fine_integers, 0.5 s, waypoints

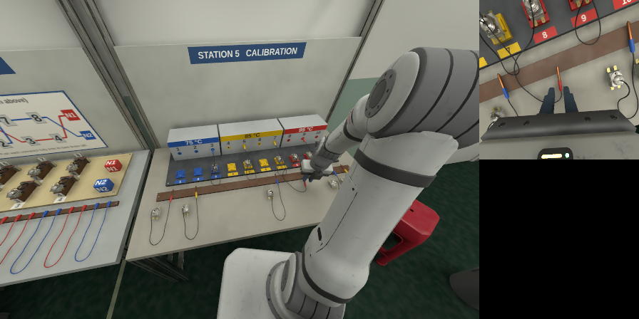R 468 -112 50, 16 0 -99, -1 -100 0, 17. Base. Head 5 46. Camera 4 157 637, 69 6 -72, 9 -100 0
46772,-11200,5013,-31301,187,-2487,1671,0,0,0,894,8080

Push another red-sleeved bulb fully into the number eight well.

46911,-11514,1617,-31158,-578,-4004,1671,3,0,5,888,8079
